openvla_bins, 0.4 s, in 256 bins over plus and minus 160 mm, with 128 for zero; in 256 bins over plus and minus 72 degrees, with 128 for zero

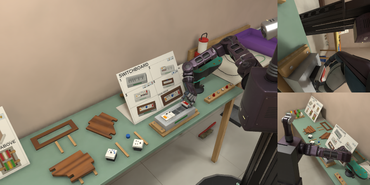R 269 60 1328, -47 87 17, 62 46 -64, 26, tips 11 13 104, 12 65 105, 5 38 53, -8 35 47, -18 35 42. Base. Camera 1713, -2 -80 -60

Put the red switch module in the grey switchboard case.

128 133 132 128 128 128 37 126 120 129 127 136 129 128 128 128 128 128 128 128 128 128 128 128 128
